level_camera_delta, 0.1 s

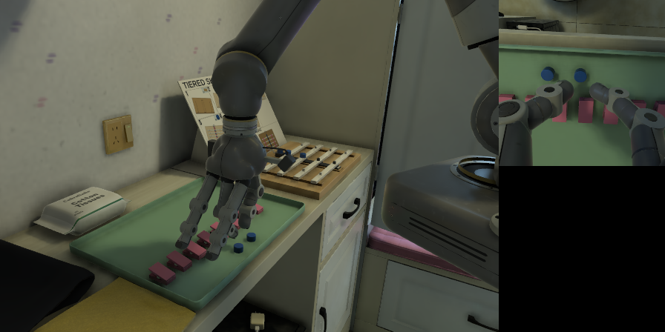R -12 352 648, 0 100 0, -51 0 -86, 18, tips 0 -22 176, 30 125 157, 0 19 178, -30 125 157. Base. Camera 418, 1 34 94, 100 -2 0

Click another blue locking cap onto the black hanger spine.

R500511500500500500495t500505500i500500500m500495500r500500500 B500500500
